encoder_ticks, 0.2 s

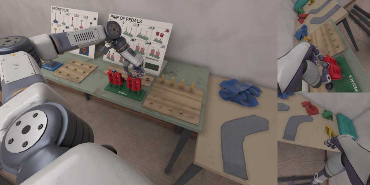R joints 62 101 -41 120 -89 71 -156, 426 -440 254, 0 0 -100, 100 0 0, 96, tips 15 -12 123, 21 106 124, 4 106 125, -13 107 122, -28 104 102. L joints 105 91 -107 97 121 -68 -62, 442 457 110, 0 1 -100, -49 87 1, 11, tips 18 -29 107, 18 -65 108, 6 -44 73, -10 -40 65, -21 -39 58. Torso joints 677. Base. Head 47 46. Camera 106 59 534, 47 51 -72, 74 -68 0
2754,3195,1579,3416,1032,2861,275,96,15,-12,123,21,106,124,4,106,125,-13,107,122,-28,104,102,3242,3084,829,3147,3427,1271,1341,11,18,-29,107,18,-65,108,6,-44,73,-10,-40,65,-21,-39,58,677,0,0,2048,2588,2569

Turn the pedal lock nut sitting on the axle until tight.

2754,3191,1583,3413,1032,2867,274,96,15,-12,123,21,106,124,4,106,125,-13,107,122,-28,104,102,3248,3158,841,3263,3257,1396,1687,11,18,-29,107,18,-66,108,6,-44,74,-10,-40,66,-21,-39,60,675,0,0,2048,2587,2569
